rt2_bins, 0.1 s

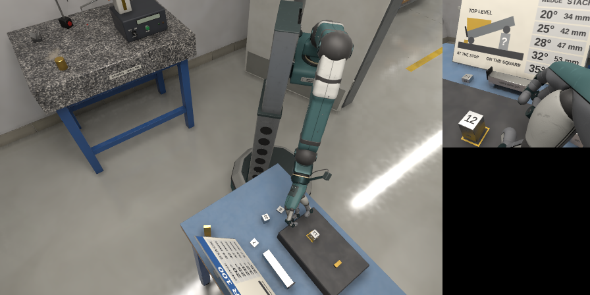R 74 -667 94, 46 -44 -77, -66 -75 3, 24, tips 16 20 107, 17 74 107, 6 43 74. Base. Camera -116 -1122 1047, -13 59 -79, 98 22 0

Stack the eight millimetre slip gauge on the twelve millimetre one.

0 114 139 125 133 133 127 193 128 128 128 128 128 128 128 128 128 128 128 128
